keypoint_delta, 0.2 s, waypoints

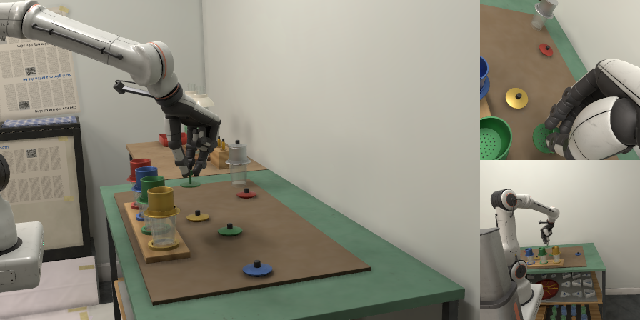R -133 307 1371, 1 100 -1, 56 0 83, 2, tips 21 53 176, 34 76 178, 8 78 178, -14 61 80, -31 60 72. Base. Camera 1270, -1 21 98, 100 3 0

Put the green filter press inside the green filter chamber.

R472468501499500504495500495t501507498i499496498m500497499r500501499l501500500 B500500500
